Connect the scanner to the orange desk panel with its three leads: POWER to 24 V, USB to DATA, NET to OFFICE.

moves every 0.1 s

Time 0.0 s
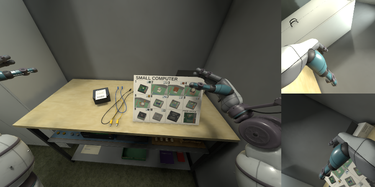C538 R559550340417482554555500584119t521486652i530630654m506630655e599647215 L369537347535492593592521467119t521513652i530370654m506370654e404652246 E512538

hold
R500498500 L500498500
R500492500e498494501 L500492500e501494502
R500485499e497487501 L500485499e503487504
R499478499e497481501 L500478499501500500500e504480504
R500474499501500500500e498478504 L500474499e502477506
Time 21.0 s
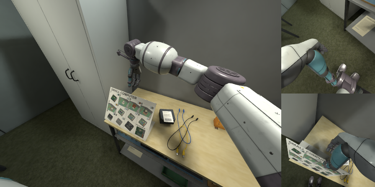C538 R482596398476587457542549576043t521526653i530589655m506590654e569548324 L443715255539588474569453445119t521514652i530370654m506370654e397623151 E512538

E468508
E435517
E400526
E378532
E372534
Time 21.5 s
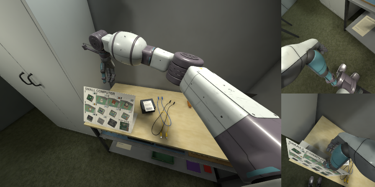C543 R429594385491587451516549586043t521526653i530589655m506590654e535546343 L437713237546588488583453470119t521514652i530370654m506370654e427621124 E494543

E386530
E417522
hold
hold
hold
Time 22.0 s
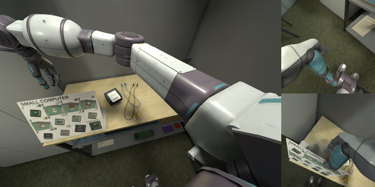C549 R372592345511587452480549585043t521526653i530589655m506590654e486544349 L439711213547588507588453505119t521514652i530370654m506370654e476619105 E470549

hold
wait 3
Rt500498501i499503501
Rt500490502i498512502m500490496
Rt500477502i495526501m501470472
Rt500467499i493532498m502468454
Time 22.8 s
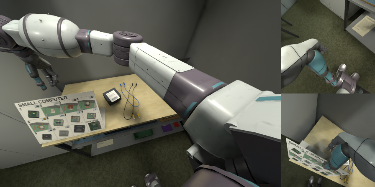C550 R371592343512587452479549584052t521517655i528602657m505577647e484544349 L440711212547588508588453507119t521514652i530370654m506370654e477619105 E469549

Rt500469497i493527496m503479452
Ri496516497m502493470
Rm500497487
Rm500498492
Rm500500494
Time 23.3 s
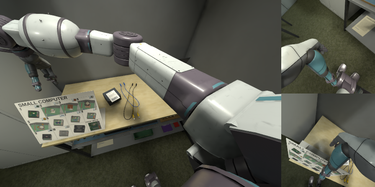C550 R371592343512587452479549584085t521486652i522628653m508554597e484544349 L440711212547588508588453507119t521514652i530370654m506370654e477619105 E469549

R503500501500502500500t501503501i500497501
R510502502501507501500t500507501i499494501
R522506507502512502500t500510501i499492501
R536510514503517503500t500511501i500491500
R543512523503519504500t500511500i500493499e547510524
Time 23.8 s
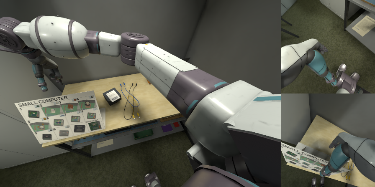C550 R376593345505588453488547587071t522494653i521617656m508555593e494547354 L440711212547588508588452507119t521514652i530370654m506370654e478619105 E469549

R542512531503520504500t500511500
R537511536502520503500t500511500i500495499
R535513539502520503500t500510499i500493500
R535515539502520503500t500510493i500491496e538509512
R536516540503521502500t502511486i501490490e537508510
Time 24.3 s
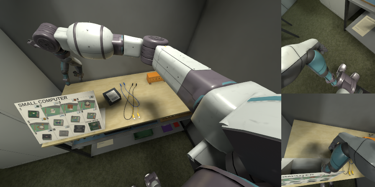C550 R397600363482590460519543588047t522513652i521605654m508555593e516552362 L440711212547588508588453507119t521514652i530370654m506370654e478619105 E469549

R536516540503520502500t502510483i502490485e535508508
R537519539503520502500i503491484e534511506
R537521536503520502500t501506493i503491490e534511505
R536520535504520502500t501508496i502491495
R536522533504520502500t500508498i501490499
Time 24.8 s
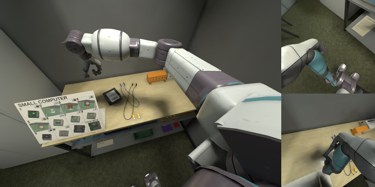C550 R414609383466591474547540578026t524526634i525589635m508555593e533557366 L440711212547588508588453507119t521514652i530370654m506370654e477619105 E469549

R537523532505520501500t500508499i500495500
R537524530505521501500t500506500i500496500e527510501
R537524528505520501500t500501500
R537525527505520501500t500501500
R538525525505520501500t500501500
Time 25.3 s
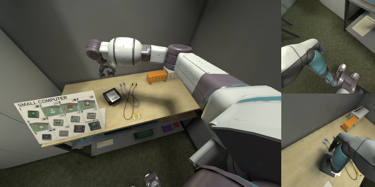C550 R431620397459591493569536563015t524533633i526582635m508555593e547563366 L440711212547588508588453507119t521514652i530370654m506370654e478619105 E469549

R538527523505520501500t500501499i500496499m500500499e523513497
R538528521506520501500t500499500i500499500m500499500e522511496
R538529520506520501500t500501500e521512496
R538530518506520501500e520514495
R539531516506520501500t500501500i500501500e520516495
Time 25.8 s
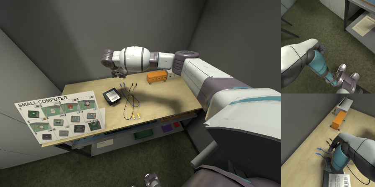C550 R452635410459589518588533535013t524534633i526581635m508554593e558570364 L440711212547588508588453507119t521514652i530370654m506370654e477619105 E469549

R539529515506520501500e519515494
R537529511505518501500e518515494
R531525507504515501500e516527489
R527521504504513501500e514544482
R526521503504512501500e512557475
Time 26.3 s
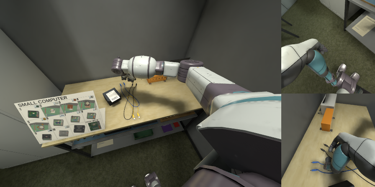C550 R469648416465586537594533511013t524535633i526581635m508554593e567583359 L440711212547588508588453507119t521514652i530370654m506370654e477619105 E469549

R529523501504513501500e512561470
R533525499504513501500e511560466
R531523498504513501500e508555465
R523518498504512501500e501546469
R513512498503509501500e496533477
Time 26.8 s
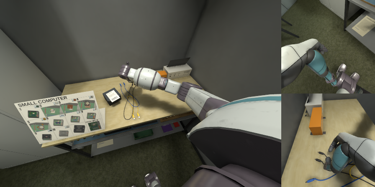C550 R484658417472583548593535493013t524535633i526581635m508554593e571610343 L440711212547588508588453507119t521514652i530370654m506370654e477619105 E469549

R505506499502505500500e496517488
hold
hold
hold
R500509507500500493500t500501500i500499500
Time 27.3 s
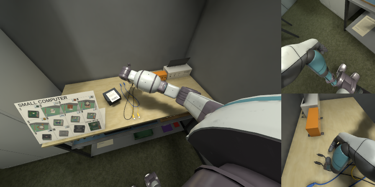C550 R486660417475582551593535490013t524535633i526581635m508554593e571614340 L440711212547588508588453507119t521514652i530370654m506370654e477619105 E469549

R501517514499500485500t500501500
R500523518498500481500t501505498i501495498m500500498
R501522519498501481500t500501500i500499500m500501500
R502523518498501483500t500501500i500499500
R502523516499500485500t500506498i501494498m500500498
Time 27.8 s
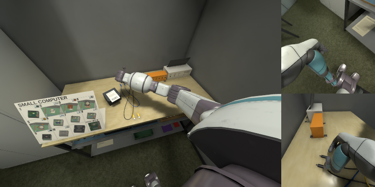C550 R488670425499588548599508488009t525537633i526579635m508554592e555612344 L440711212547588508588453507119t521514652i530370654m506370654e478619105 E469549

R502521513500500491500t500499501i500500501m500500501
R501517509t500501500i500499500m500499500
R501510505500500500500t499497502i499503502m500500502e496499501
R501508502
Rt498497502
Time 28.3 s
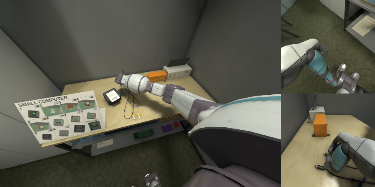C550 R489676429505588548599500489006t525540632i526578635m508554593e548612345 L440711212547588508588453507119t521514652i530370654m506370654e477619105 E469549

hold
Ri500502501
R500504500t498496503
R498502499
R498501498t499502502i500497501
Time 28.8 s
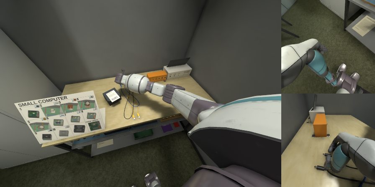C550 R489676429505588548599500488006t525539632i526578635m508554593e549612345 L440711212547588508588453507119t521514652i530370654m506370654e477619105 E469549

Rt499504501i500495500
hold
Rt499504500i501494500
R500502500i501495500
Rt499503500i501495500
